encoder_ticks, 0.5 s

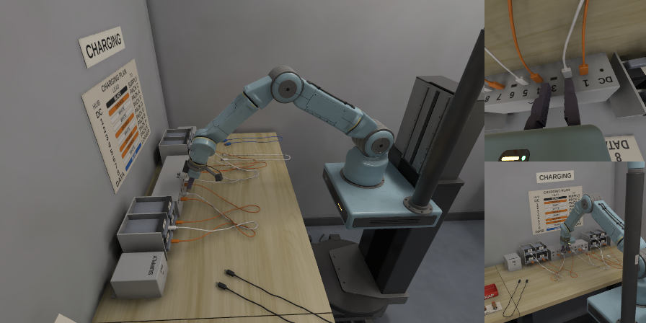R joints -5 53 0 79 -12 30 0, 743 52 86, 38 0 -93, -1 100 0, 22. Torso joints 527. Base. Camera 555 872 707, -1 -84 -54, -100 3 -2
1993,2649,2049,2952,1915,2384,2051,22,527,0,0,2048

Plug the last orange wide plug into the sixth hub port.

2146,2605,2105,3032,1922,2343,1951,22,527,0,0,2048
